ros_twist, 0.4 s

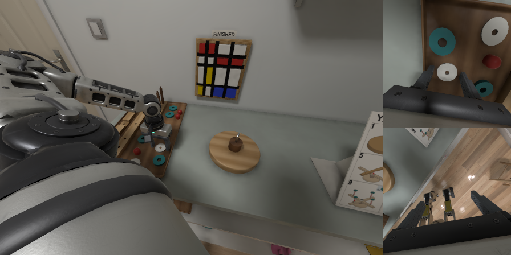R 363 -178 269, 0 0 -100, 0 -100 0, 110. L 246 450 20, 0 0 -100, -55 83 0, 62. Base. Head 49 41. Camera 95 64 474, 49 57 -66, 76 -65 0

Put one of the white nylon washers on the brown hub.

right_twist: {linear: {x: 0.000, y: 0.000, z: 0.000}, angular: {x: 0.00, y: 0.00, z: 0.00}}
right_gripper: {position: 0.110}
left_twist: {linear: {x: 0.000, y: 0.002, z: -0.005}, angular: {x: -0.01, y: -0.01, z: 0.00}}
left_gripper: {position: 0.022}
cmd_vel: {linear: {x: 0.000, y: 0.000}, angular: {z: 0.000}}
head: {pan: 0.00, tilt: 0.00}
